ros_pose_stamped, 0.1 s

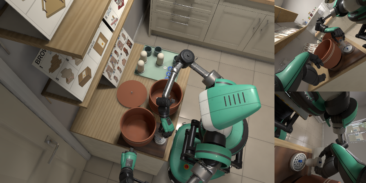R 359 128 145, 26 42 -87, -85 52 0, 18, tips 15 24 124, 15 69 126, 6 44 66, -10 42 58, -22 41 53. L 499 332 246, 18 -25 -95, -3 97 -26, 24, tips 15 -27 124, 24 -66 126, 7 -66 125, -10 -41 66, -22 -39 60. Base. Camera 396 550 1556, 12 -42 -90, -96 -27 0
right_pose: {position: {x: 0.3588, y: 0.1275, z: 0.1446}, orientation: {x: -0.473, y: 0.843, z: 0.125, w: 0.224}}
right_gripper: {position: 0.0181}
right_thumb: {thumb_x: 0.0149, thumb_y: 0.0237, thumb_z: 0.1243}
right_index: {index_x: 0.0153, index_y: 0.0694, index_z: 0.1256}
right_middle: {middle_x: 0.0063, middle_y: 0.0441, middle_z: 0.0656}
right_ring: {ring_x: -0.0096, ring_y: 0.0421, ring_z: 0.0584}
right_little: {little_x: -0.0219, little_y: 0.0412, little_z: 0.0528}
left_pose: {position: {x: 0.4995, y: 0.3322, z: 0.2460}, orientation: {x: -0.025, y: 0.987, z: -0.129, w: 0.090}}
left_gripper: {position: 0.0238}
left_thumb: {thumb_x: 0.0153, thumb_y: -0.0273, thumb_z: 0.1245}
left_index: {index_x: 0.0242, index_y: -0.0663, index_z: 0.1255}
left_middle: {middle_x: 0.0065, middle_y: -0.0661, middle_z: 0.1253}
left_ring: {ring_x: -0.0099, ring_y: -0.0407, ring_z: 0.0663}
left_little: {little_x: -0.0215, little_y: -0.0386, little_z: 0.0600}
base: {forward: 0.0000, left: 0.0000, turn_left: 0.000}

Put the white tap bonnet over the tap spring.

right_pose: {position: {x: 0.3594, y: 0.1241, z: 0.1443}, orientation: {x: -0.473, y: 0.843, z: 0.125, w: 0.224}}
right_gripper: {position: 0.0032}
right_thumb: {thumb_x: 0.0156, thumb_y: 0.0293, thumb_z: 0.1233}
right_index: {index_x: 0.0159, index_y: 0.0642, index_z: 0.1246}
right_middle: {middle_x: 0.0063, middle_y: 0.0448, middle_z: 0.0651}
right_ring: {ring_x: -0.0097, ring_y: 0.0414, ring_z: 0.0592}
right_little: {little_x: -0.0217, little_y: 0.0412, little_z: 0.0530}
left_pose: {position: {x: 0.4994, y: 0.3320, z: 0.2460}, orientation: {x: -0.025, y: 0.987, z: -0.129, w: 0.090}}
left_gripper: {position: 0.0245}
left_thumb: {thumb_x: 0.0154, thumb_y: -0.0272, thumb_z: 0.1245}
left_index: {index_x: 0.0242, index_y: -0.0667, index_z: 0.1255}
left_middle: {middle_x: 0.0067, middle_y: -0.0668, middle_z: 0.1253}
left_ring: {ring_x: -0.0099, ring_y: -0.0407, ring_z: 0.0658}
left_little: {little_x: -0.0213, little_y: -0.0386, little_z: 0.0600}
base: {forward: 0.0000, left: 0.0001, turn_left: 0.000}
